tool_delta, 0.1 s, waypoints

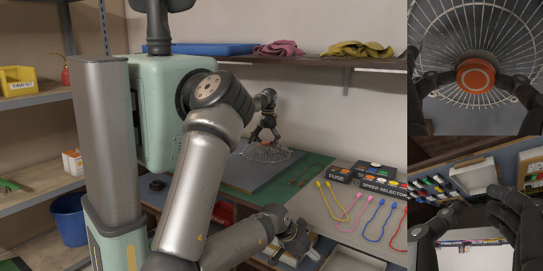R 291 624 762, 53 77 36, -56 0 83, 29, tips 0 -24 145, 23 23 147, 0 22 147, -23 23 147. L 291 523 1436, -2 100 1, 76 2 -65, 43, tips 0 31 130, 23 -77 145, 0 -29 133, -23 -78 145. Base. Camera 1369, -1 31 95, 100 2 0

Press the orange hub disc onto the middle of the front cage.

R500500500499499500501t500500500i500500500m500500500r500500499 L500501504503500500485t500486494i500500500m500522490r500500500 B500500500
